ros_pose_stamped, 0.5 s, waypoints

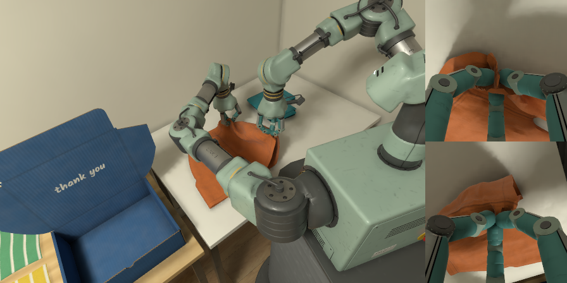R 408 50 151, 0 0 -100, -75 67 0, 0, tips 0 -9 143, 7 4 143, -6 2 142. L 617 134 63, 3 -12 -99, -20 -97 11, 4, tips 0 11 143, 8 -4 142, -8 -4 142. Base. Camera -182 371 785, 70 -13 -71, -30 -95 -11
right_pose: {position: {x: 0.4082, y: 0.0496, z: 0.1509}, orientation: {x: 0.409, y: -0.912, z: 0.002, w: 0.001}}
right_gripper: {position: 0.0000}
right_thumb: {thumb_x: 0.0000, thumb_y: -0.0093, thumb_z: 0.1434}
right_index: {index_x: 0.0065, index_y: 0.0040, index_z: 0.1427}
right_middle: {middle_x: -0.0056, middle_y: 0.0018, middle_z: 0.1416}
left_pose: {position: {x: 0.6169, y: 0.1342, z: 0.0634}, orientation: {x: 0.993, y: -0.099, z: 0.022, w: 0.060}}
left_gripper: {position: 0.0036}
left_thumb: {thumb_x: 0.0000, thumb_y: 0.0109, thumb_z: 0.1429}
left_index: {index_x: 0.0083, index_y: -0.0042, index_z: 0.1424}
left_middle: {middle_x: -0.0081, middle_y: -0.0044, middle_z: 0.1421}
base: {forward: 0.0000, left: 0.0000, turn_left: 0.000}

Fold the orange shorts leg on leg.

right_pose: {position: {x: 0.4006, y: 0.0783, z: 0.1633}, orientation: {x: 0.409, y: -0.912, z: 0.002, w: 0.000}}
right_gripper: {position: 0.0275}
right_thumb: {thumb_x: 0.0000, thumb_y: 0.0145, thumb_z: 0.1264}
right_index: {index_x: -0.0226, index_y: -0.0130, index_z: 0.1154}
right_middle: {middle_x: 0.0220, middle_y: -0.0128, middle_z: 0.1166}
left_pose: {position: {x: 0.6145, y: 0.1428, z: 0.0710}, orientation: {x: 0.992, y: -0.099, z: 0.028, w: 0.076}}
left_gripper: {position: 0.0231}
left_thumb: {thumb_x: 0.0000, thumb_y: -0.0116, thumb_z: 0.1274}
left_index: {index_x: -0.0204, index_y: 0.0116, index_z: 0.1174}
left_middle: {middle_x: 0.0198, middle_y: 0.0116, middle_z: 0.1172}
